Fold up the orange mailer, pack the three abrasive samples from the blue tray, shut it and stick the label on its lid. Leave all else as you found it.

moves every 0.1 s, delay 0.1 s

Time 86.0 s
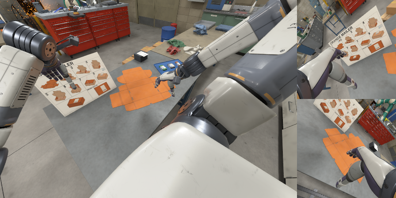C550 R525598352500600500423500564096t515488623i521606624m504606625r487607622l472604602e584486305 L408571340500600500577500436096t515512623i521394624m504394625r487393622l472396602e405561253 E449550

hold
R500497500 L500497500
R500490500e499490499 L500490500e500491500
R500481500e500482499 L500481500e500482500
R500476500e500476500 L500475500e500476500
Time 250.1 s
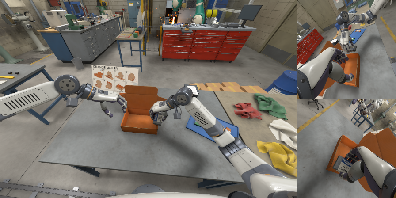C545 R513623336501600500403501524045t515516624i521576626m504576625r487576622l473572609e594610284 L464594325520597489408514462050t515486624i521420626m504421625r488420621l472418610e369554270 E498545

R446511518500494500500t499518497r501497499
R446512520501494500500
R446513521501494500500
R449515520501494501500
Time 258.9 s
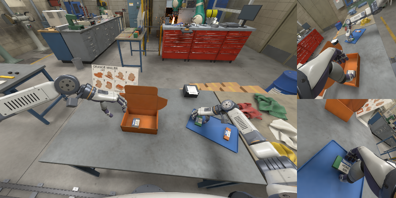C545 R597656353500600500411500546059t515509625i521584626m504583625r488583621l474583611e617603265 L464594325520597489408514462050t515486624i521420626m504421625r488420621l472418610e369554270 E498545

Rt500504500i500496500m500495500r500495500l499506498
Rt500504500i500495500m500495500r500495500l499508498
Rt500504500i500495500m500495500r500495500
Rt500504500i500495500m500495500r500495500
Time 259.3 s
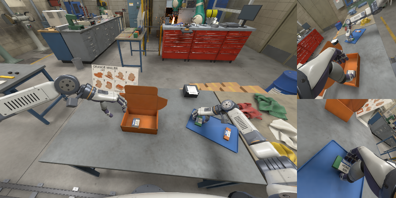C545 R597656353500600500411500546050t515513625i521579626m504577625r487577622l473585610e617603265 L464594325520597489408514462050t515486624i521420626m504421625r488420621l472418610e369554270 E498545

Rt500504500i500494500m500495500r500495500
Rt500499500i500494500m500499500r500495500
Ri500494500r500501500
Rt500505499i500498499m500498499r500499500
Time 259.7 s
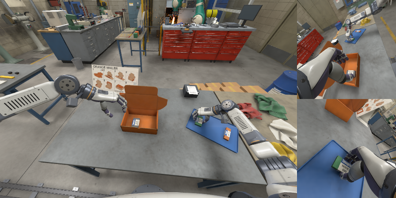C545 R597656353500600500411500546043t515516625i521573626m504573626r487572622l472590609e618603265 L464594325520597489408514462050t515486624i521420626m504421625r488420621l472418610e369554270 E498545

Rt501514498i500496499m500496499r500498500
Rt501521497i500493498m500495499
Ri499491498r500497499
Ri499490498m500494499r500496499
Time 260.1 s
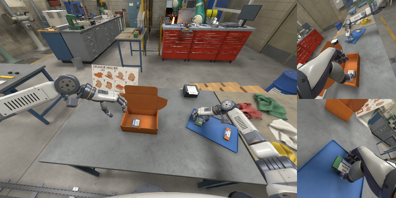C545 R597656353500600500411500546041t515517624i521572626m504572625r487572622l472590609e617603265 L464594325520597489408514462050t515486624i521420626m504421625r488420621l472418610e369554270 E498545

hold
Ri500490498r501497499
hold
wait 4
R500495500
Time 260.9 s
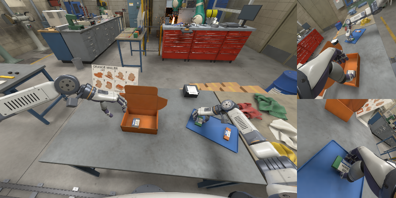C545 R597656353500600500411500546040t516517625i521572626m503572626r488571621l472590609e617603265 L464594325520597489408514462050t515486624i521420626m504421625r488420621l472418610e369554270 E498545

R500488500
R500477501
R500468501
R500461500t499518496r500498500
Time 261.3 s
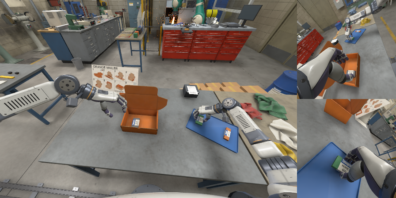C545 R597651354500600500411500546040t516517625i521572626m503572626r488571621l472590609e619602265 L464594325520597489408514462050t515486624i521420626m504421625r488420621l472418610e369554270 E498545

R500459499
R500467499
R500482500
hold
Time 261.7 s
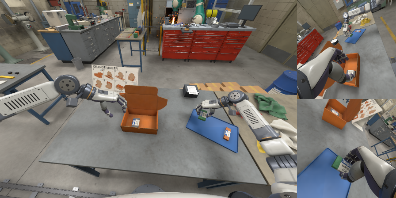C545 R597636353500600500411500546040t515517624i521572626m503572626r488572622l472590609e622598265 L464594325520597489408514462050t515486624i521420626m504421625r488420621l472418610e369554270 E498545

hold
R480494492500498500500
R459488482500496500500
R446484476500496500500
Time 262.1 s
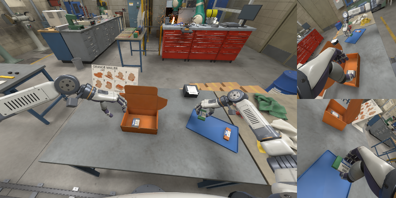C545 R594636353500600500411500545040t515517624i521572626m503572626r488572622l472590609e622597265 L464594324520597489408514462050t515486624i521420626m504421625r488420621l472418610e369554270 E498545

R446484476500496500500
R445484477500496500500
R447485477500496501500
R447486478499496501500
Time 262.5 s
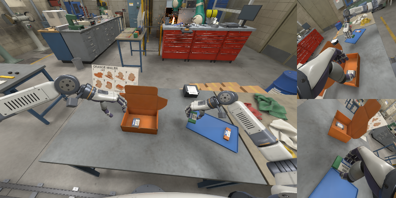C545 R571629343501600501408501539040t515517624i521572626m503572626r488572622l472590609e622599262 L464594325520597489408514462050t515486624i521420626m504421625r488420621l472418610e369554270 E498545

R445488479499495501500
R442490484500494500500
R441493488500493500500
R441495491500493500500
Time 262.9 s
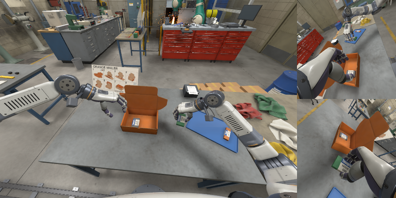C545 R549624335501600500406501533040t515517624i521572626m503572626r488572622l472590609e617603267 L464594325520597489408514462050t515486624i521420626m504421625r488420621l472418610e369554270 E498545

R442496492500493501500
R441497494500493501500
R443499498500493500500t499518497m501494498r500497499
R446505510500493500500
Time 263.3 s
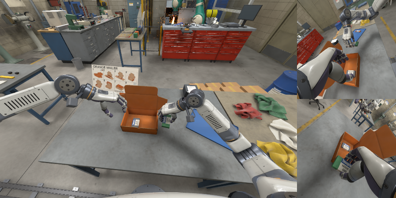C545 R525623332500600500403500524040t515517624i521572626m503572626r488572622l472590609e605608277 L464594325520597489408514462050t515486624i521420626m504421625r488420621l472418610e369554270 E498545

R450511521500493500500
R454516529500493501500
R457519531501494501500
R468524525501496500500
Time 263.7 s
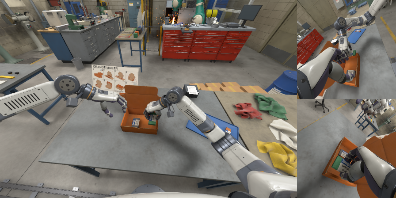C545 R508627339500600499401501515040t514517624i521572626m504572625r487572622l472590609e588610289 L464594325520597489408514462050t515486624i521420626m504421625r488420621l472418610e369554270 E498545

R478529517501497500500
R490533508
R497535503
R501534500
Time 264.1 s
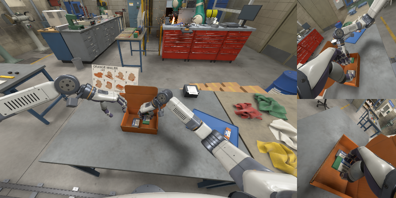C545 R498640347501600500401501510040t514517624i521572626m504572625r487572622l472590609e578611293 L464594325520597489408514462050t515486624i521420626m504421625r488420621l472418610e369554270 E498545

R501532500
R500527500
R500523500
R500517500
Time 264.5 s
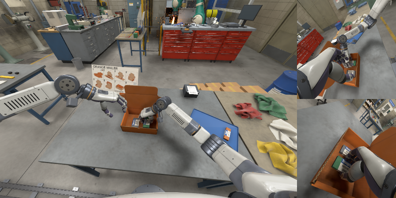C545 R498652347500600500401500510040t514517624i521572625m504572625r487572622l472590609e577614289 L464594325520597489408514462050t515486624i521420626m504421625r488420621l472418610e369554270 E498545

R501514500
R500507500t501518497i500491498
hold
hold
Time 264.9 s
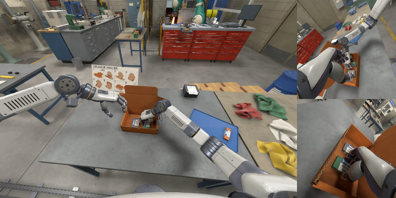C545 R498656347500600500401500510040t515517624i521572625m504572625r487572622l472590609e577615288 L464594325520597489408514462050t515486624i521420626m504421625r488420621l472418610e369554270 E498545

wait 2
R501500500t500514498i500493499m500495499r500498500
Rt500505500i500498500m500498500r500499500
Rt500499500i500501500m500501500r500501500l500501500
Rt500497500i500503500m500503500r500503500l500503499
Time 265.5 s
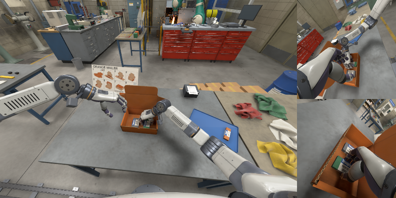C545 R498656347500600500401500510041t515516625i521572626m504572626r487572622l472590609e577615288 L464594325520597489408514462050t515486624i521420626m504421625r488420621l472418610e369554270 E498545

Rt500495500i500505500m500505500r500506500l500505498
Rt500490500i500513500m500513500r500513500l500508497
Rt500493500i500511500m500511500r500511500l500504498
Rt500498500i500507500m500507500l500499500
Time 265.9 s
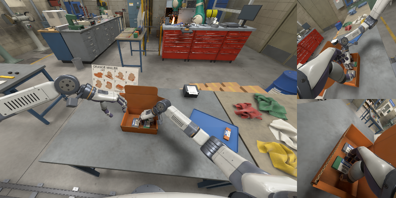C545 R498656347500600500401500510058t515508625i521581626m504581626r487581622l472596607e577615288 L464594325520597489408514462050t515486624i521420626m504421625r488420621l472418610e369554270 E498545

Rl500495502
Rl500493503
R500499500l500493502
R500494500l500496501
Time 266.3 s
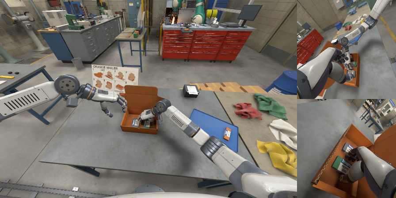C545 R498656347500600500401500510062t515508625i521585626m504585626r487585622l472591609e577615288 L464594325520597489408514462050t515486624i521420626m504421625r488420621l472418610e369554270 E498545

R500488500l500499500
R500481500l500500499
R500477500l500499500
R500473500
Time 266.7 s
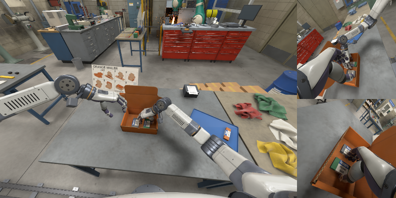C545 R498651347500600500401500510062t515508625i521585626m504585626r487585622l472587609e577615289 L464594325520597489408514462050t515486624i521420626m504421626r488420621l472418610e369554270 E498545

R499470500
R499467500e499494508
R500468500
R500479499l500501500
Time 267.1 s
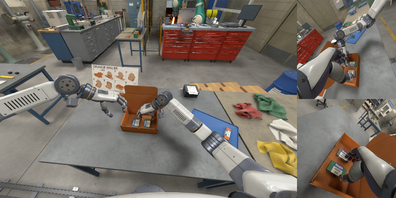C545 R498641347500600501401500511062t515508625i521585626m504585626r487585622l472587609e578612292 L464594325520597489408514462050t515486624i521420626m504421625r488420621l472418610e369554270 E498545

R500491500
hold
hold
R510489495500501500500t500504500i500497500m500495500r500495500l500495500
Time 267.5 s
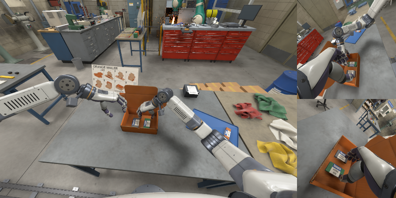C545 R498635347500600500401500510062t515508625i521585626m504585626r487585622l472588609e578611293 L464594325520597489408514462050t515486624i521420626m504421625r488420621l472418610e369554270 E498545

R522479488500503500500
R536477481500506500500t500504500i500496500r500495500l500495500
R545484476499507500500t500499500i500500499m500499500
R550487474499507500500t500504499i500498499m500498499
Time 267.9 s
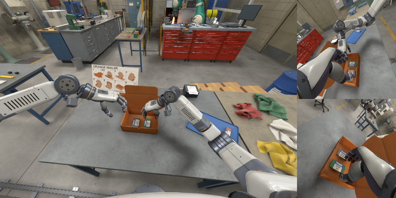C545 R505629343500600501401500514055t515512625i521582626m504580626r487581622l472583609e585610290 L464594325520597489408514462050t515486624i521420626m504421625r488420621l472418610e369554270 E498545

R551488475500507500500t500502500i500498500m500499500
R551491478500508500500t500506499i499496500m500498499
R553495482499508500500t500501500i500499500m500501500
R555499488499508500500m500501500
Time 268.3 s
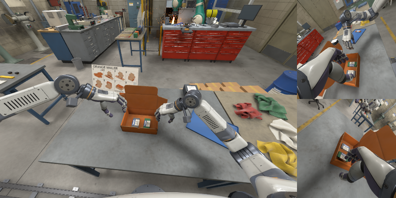C545 R525624333500600501403500524050t515515624i521580625m504579625r487580622l472582609e603609278 L464594325520597489408514462050t515486624i521420626m504421625r488420621l472418610e369554270 E498545

R557502493499507500500t500498500m500501500e536486463
R557504496500507500500
R557505496500508499500
R557505496500508499500
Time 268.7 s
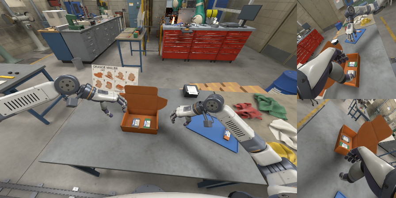C545 R550625329499600501407499536050t515514624i521580625m504580625r487580622l472582609e618604263 L464594325520597489408514462050t515486624i521420626m504421625r488420621l472418610e369554270 E498545

R558505496499508500500
R557505496499508500500
R557506497500508500500e518479468
R557507498500507499500e512485472
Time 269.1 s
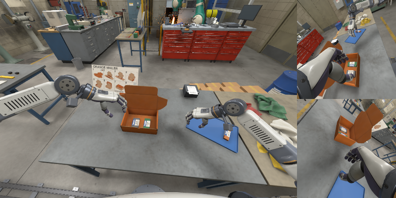C545 R573627327500600500411500546051t515514624i521580625m504580625r487580622l472582609e629594249 L464594325520597489408514462050t515486624i521420626m504421625r488420621l472418610e369554270 E498545

R557510499500506499500
R557511500500505500500
R557513500500505500500
R556513500500505499500
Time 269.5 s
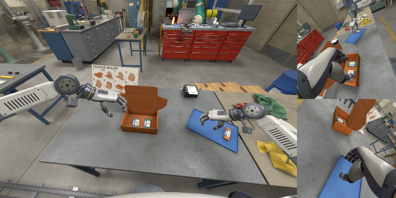C545 R593630327500600500415499552051t515514624i521580625m504580625r487580622l472582609e633589238 L464594325520597489408514462050t515486624i521420626m504421625r488420621l472418610e369554270 E498545

R556514500499505499500
R556514500499504499500
R556514500500504500500
R556513501500505499500
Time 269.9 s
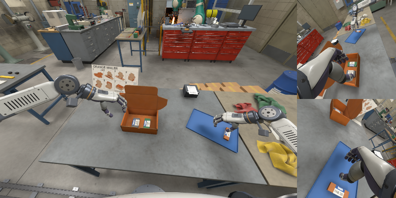C545 R618636327500600500419500558051t515514624i521580625m504580625r487580622l472582609e633589235 L464594325520597489408514462050t515486624i521420626m504421625r488420621l472418610e369554270 E498545

R553512500500505499500
R535508500500503499500
hold
R501500501
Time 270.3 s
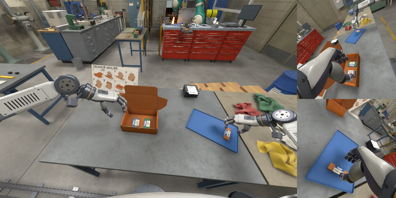C545 R635640327500600500422499562051t515514624i521580625m504580625r487580622l472582609e633589237 L464594325520597489408514462050t515486624i521420626m504421625r488420621l472418610e369554270 E498545

hold
hold
hold
R502511500
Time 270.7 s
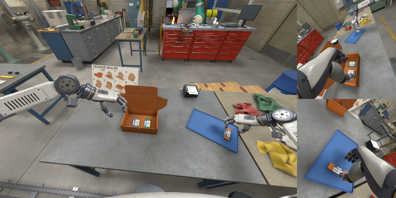C545 R635640327500600500422500562051t515514624i521580625m504580625r487580622l472582609e633589237 L464594325520597489408514462050t515486624i521420626m504421625r488420621l472418610e369554270 E498545

R503522500
R503527500
R502524500
R502520500
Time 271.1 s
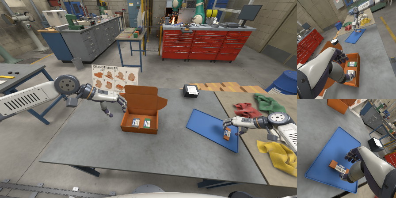C545 R636647327500600500422500562051t515514624i521580625m504580625r487580622l472582609e632591238 L464594325520597489408514462050t515486624i521420626m504421625r488420621l472418610e369554270 E498545

R500517500
R500515500
R500514500
R500510500
